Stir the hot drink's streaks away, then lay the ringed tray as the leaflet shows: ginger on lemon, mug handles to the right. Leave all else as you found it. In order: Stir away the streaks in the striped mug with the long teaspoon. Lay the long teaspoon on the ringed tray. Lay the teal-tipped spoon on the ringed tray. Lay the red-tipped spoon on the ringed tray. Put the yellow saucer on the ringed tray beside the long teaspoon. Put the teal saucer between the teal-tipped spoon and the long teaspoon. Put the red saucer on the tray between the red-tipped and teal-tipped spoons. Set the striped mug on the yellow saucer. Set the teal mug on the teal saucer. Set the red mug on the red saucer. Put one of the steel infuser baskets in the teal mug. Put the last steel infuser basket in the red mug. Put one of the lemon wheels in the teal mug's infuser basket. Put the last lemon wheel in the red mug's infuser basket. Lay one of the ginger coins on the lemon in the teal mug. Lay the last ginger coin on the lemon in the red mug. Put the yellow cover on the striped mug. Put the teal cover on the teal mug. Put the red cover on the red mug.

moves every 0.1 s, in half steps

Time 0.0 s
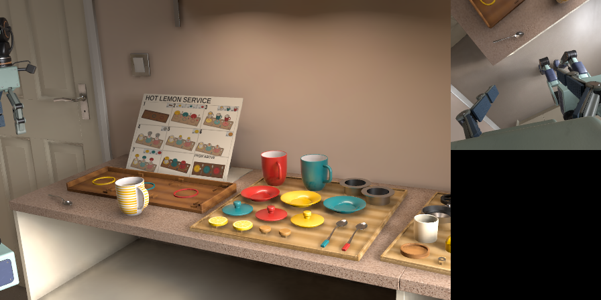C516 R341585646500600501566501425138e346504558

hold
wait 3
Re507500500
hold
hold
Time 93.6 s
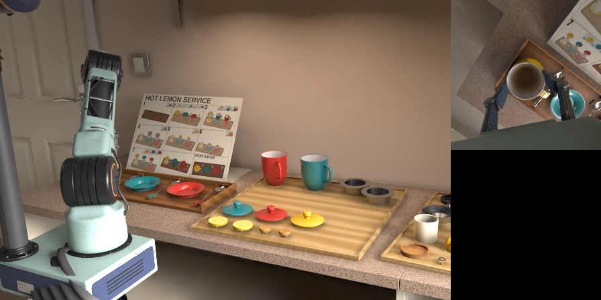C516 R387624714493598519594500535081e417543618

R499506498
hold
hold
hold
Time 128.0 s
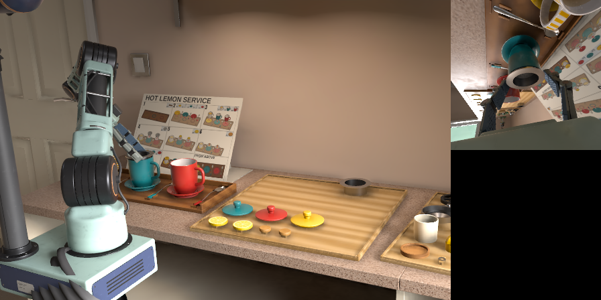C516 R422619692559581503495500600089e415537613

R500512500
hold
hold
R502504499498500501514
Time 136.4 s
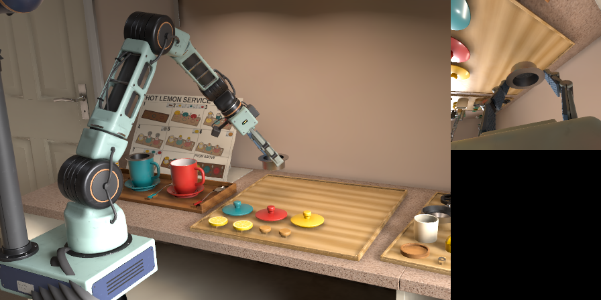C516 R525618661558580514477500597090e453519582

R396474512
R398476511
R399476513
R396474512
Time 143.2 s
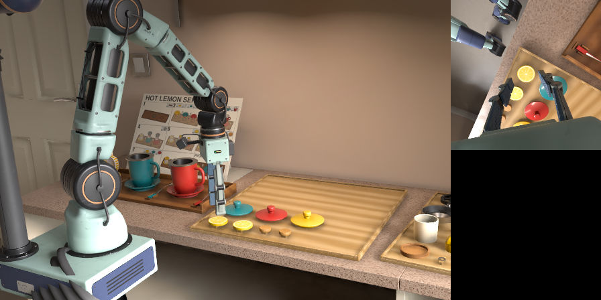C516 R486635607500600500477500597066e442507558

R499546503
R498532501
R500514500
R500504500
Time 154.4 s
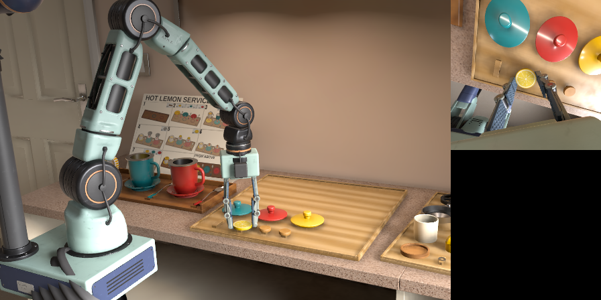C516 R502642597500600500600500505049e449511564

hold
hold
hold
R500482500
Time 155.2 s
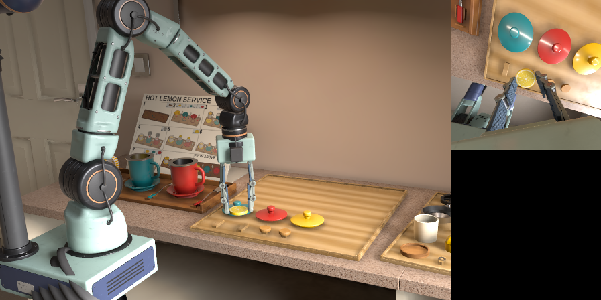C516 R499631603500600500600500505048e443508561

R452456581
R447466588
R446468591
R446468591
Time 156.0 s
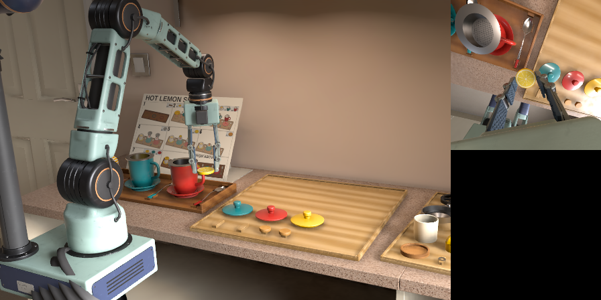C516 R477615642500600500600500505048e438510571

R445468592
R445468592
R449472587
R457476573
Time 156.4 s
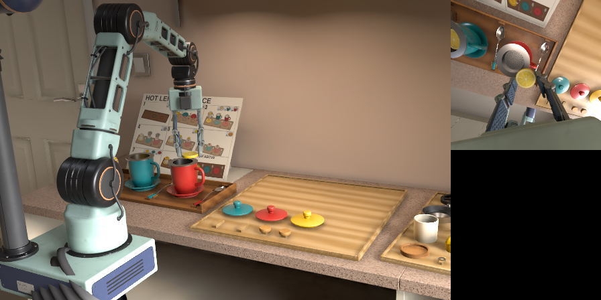C516 R465609661500600500600500505048e438514582

R468482553
R482490529
R494496513
hold
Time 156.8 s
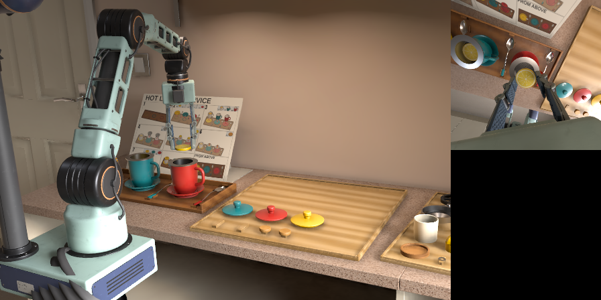C516 R461606669500600500600500505048e438517587

hold
hold
R497512502
R493526504
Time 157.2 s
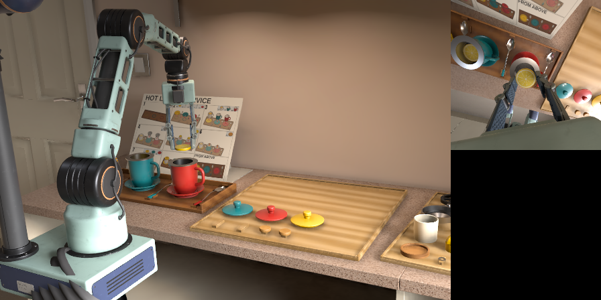C516 R460607669500600500600500505048e438517587

R493536504
R497536502
R500528500
R501522497
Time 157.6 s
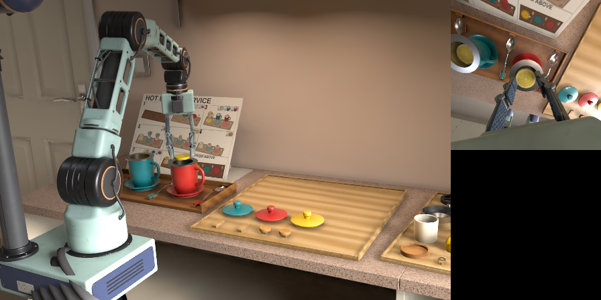C516 R459614670500600500600500505048e438518589

R500512500
hold
hold
hold
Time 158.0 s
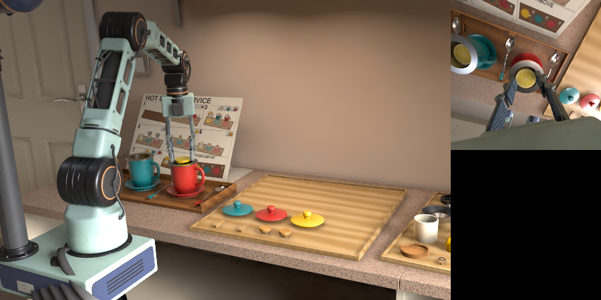C516 R459616670500600500600500505048e438518589

R500500500500500500513
hold
hold
hold
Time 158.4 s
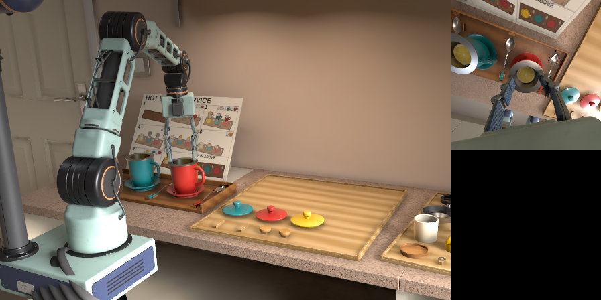C516 R459616670500600500600500505061e438518589

hold
hold
hold
hold
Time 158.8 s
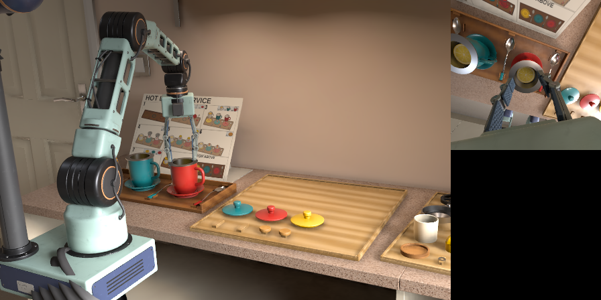C516 R459616670500600500600500505061e438518589

R502486496
R507474492500498500497
R521478472500496500497
R536494451500494500500
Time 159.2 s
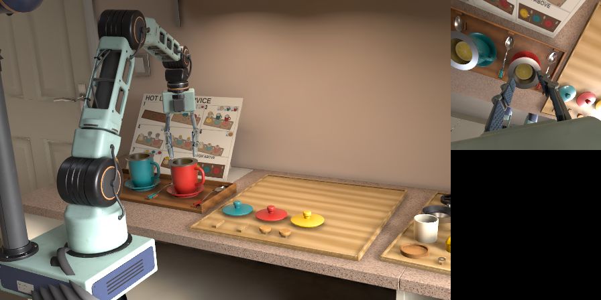C516 R461612667500600500600500507058e438517586

R551506429500492500500
R560512417500490500497
R564516412500488500500
R564516412500488500500
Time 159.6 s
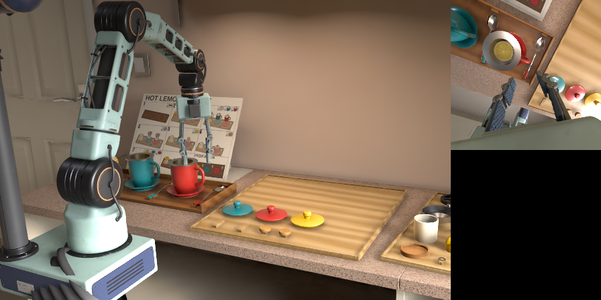C516 R474614650500600501599500514055e440512576

R565516409497490499500
R565516409497490499496
R562516416500488500500
R564516412500488500500
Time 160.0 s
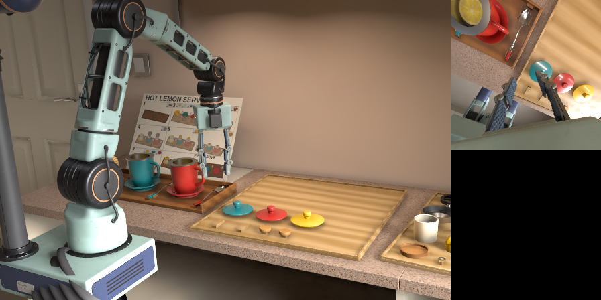C516 R488618630500600501597500523051e441509567

R563516413498490501500
R564518412497490499496
R563516413499488498500
R564516412500488500500
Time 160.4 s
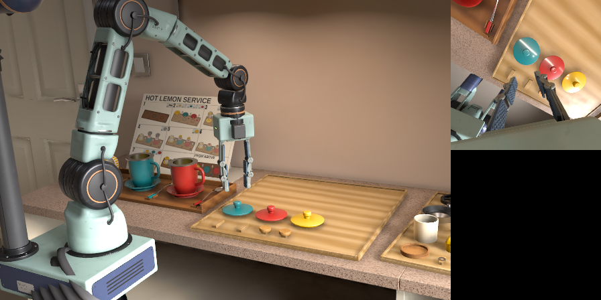C516 R501622611500600500595500531047e443508561

R563516413500490500500
R562518416499490498497
R547520433499492498500
R534522455499494498500
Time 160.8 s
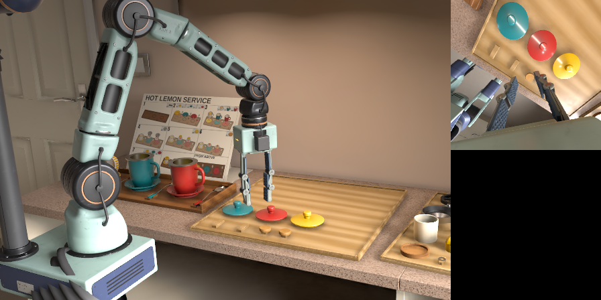C516 R514626593500600501593500538044e448509558

R517516478
R505508493
hold
hold
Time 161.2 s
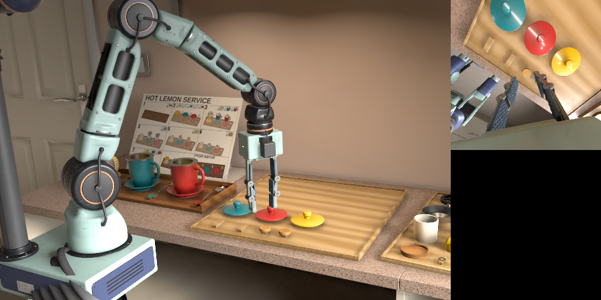C516 R516628590500600500592500539044e450509558

hold
R502516499
R504534495
R503552494
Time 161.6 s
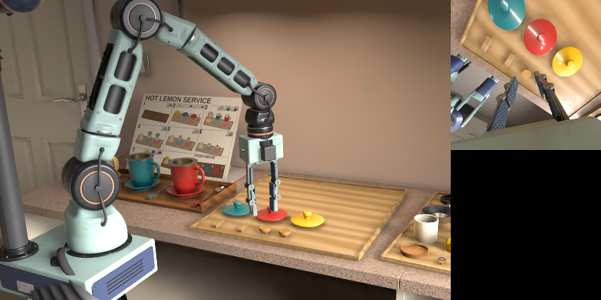C516 R516631590500600500592500539044e452510559

R502560496
R502550499
R500532500500498500500
R499514498
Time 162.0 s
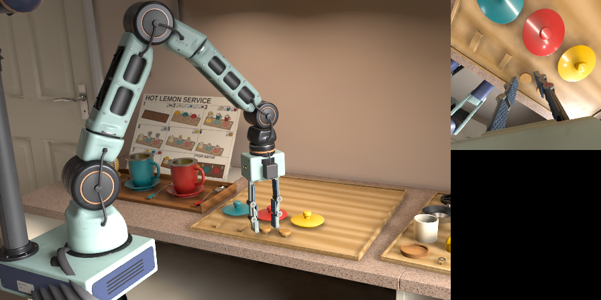C516 R517641589500600500592500539044e457513562

R500504500500500500500
hold
hold
R500500500500500500482
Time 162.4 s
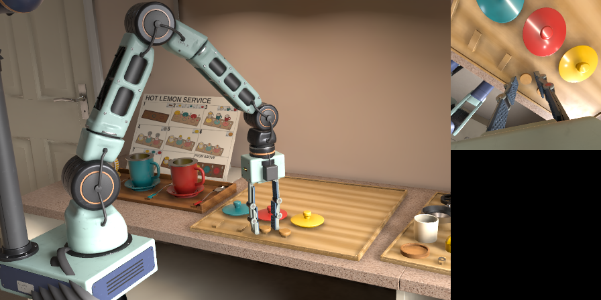C516 R517643589500600500592500539044e458513562

hold
hold
hold
hold
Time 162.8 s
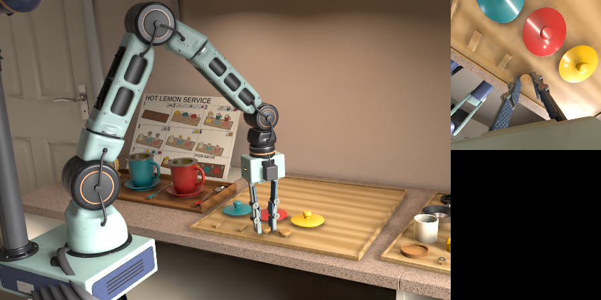C516 R517643589500600500592500539029e458513562

hold
R502500499500500500497
hold
R500500500
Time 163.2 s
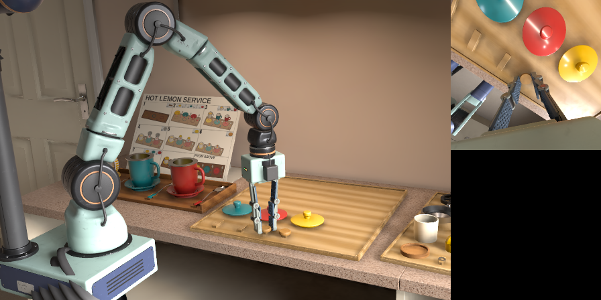C516 R517643589500600500592500539029e458514562

hold
hold
hold
hold
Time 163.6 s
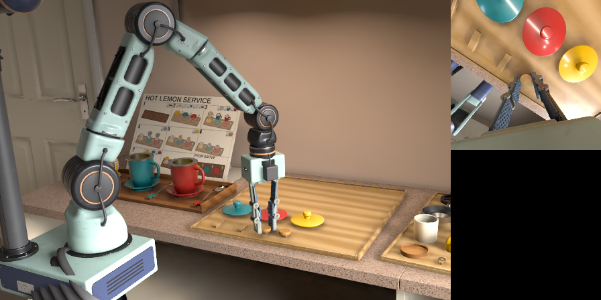C516 R517643589500600500592500539029e458514562

R500484500
R498464501
R490438510
R477424525
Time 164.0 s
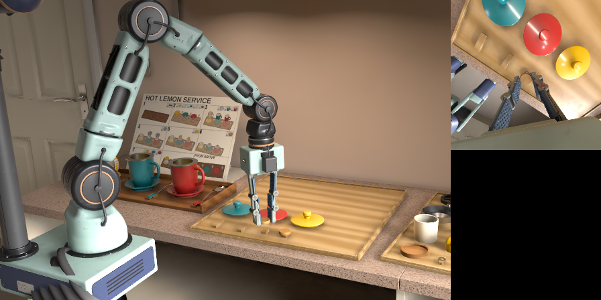C516 R516635590500600500592500539029e453511560

R461424544
R446436559
R436454569
R432468574
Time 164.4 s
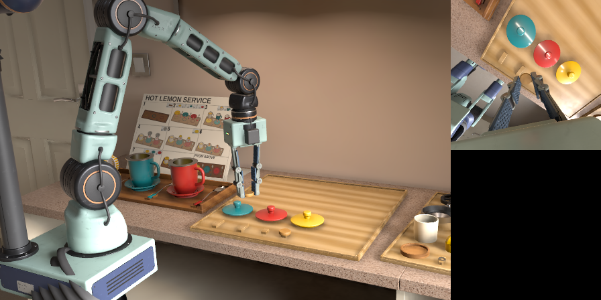C516 R505621602501600500592499539029e443507558

R427478577
R425484578
R427488577
R428488579
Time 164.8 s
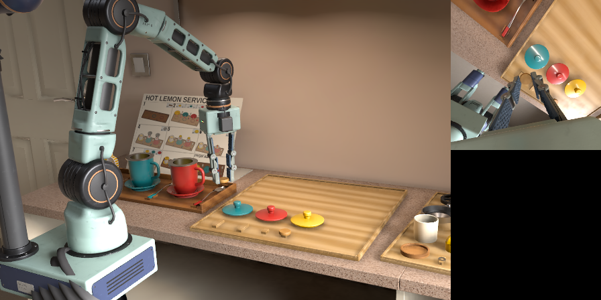C516 R489617619500600500592500539028e438507560

R430488578
R426488580
R426490580
R427490577500500500500
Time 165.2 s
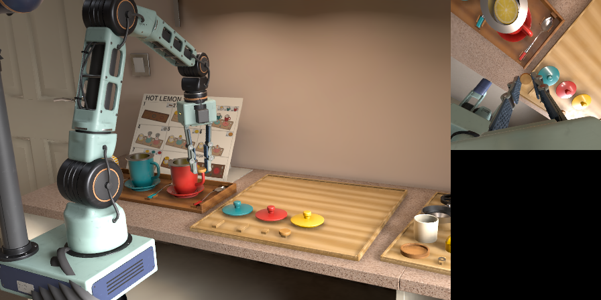C516 R473614637500600500592500539028e437508566

R426490580
R430490578
R428488579
R426488580
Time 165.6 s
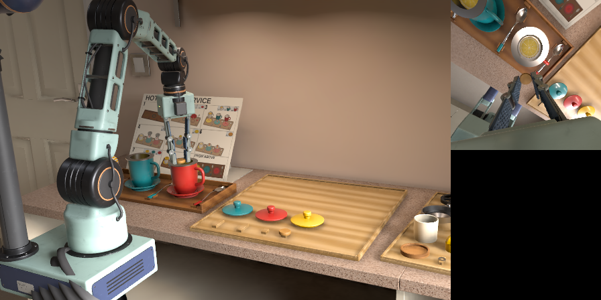C516 R458612654500600499592500539028e436511575

R424488581
R428490579
R428490579
R428490579
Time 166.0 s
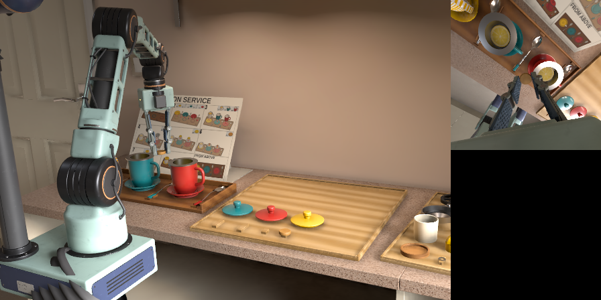C516 R442609672500600499592500539028e434517588

R426488580
R431490572
R445492560
R459494545
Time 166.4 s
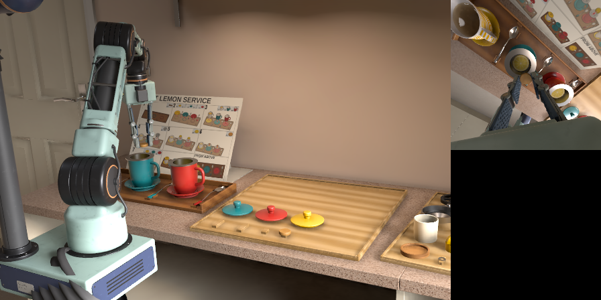C516 R427607688500600499592500539028e430525601

R476496526
R490498510
R499500503
hold
